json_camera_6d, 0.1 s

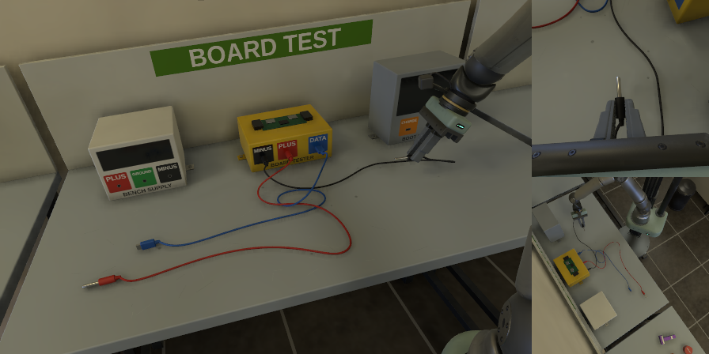R 340 -53 820, -42 76 50, -5 -57 82, 12. Base. Camera 1377, -8 -82 -57
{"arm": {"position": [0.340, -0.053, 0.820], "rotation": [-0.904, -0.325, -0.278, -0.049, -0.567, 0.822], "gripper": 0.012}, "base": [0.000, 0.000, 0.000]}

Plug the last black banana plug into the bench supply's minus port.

{"arm": {"position": [0.289, -0.051, 0.811], "rotation": [-0.904, -0.369, -0.215, 0.039, -0.572, 0.819], "gripper": 0.000}, "base": [0.000, 0.000, 0.000]}
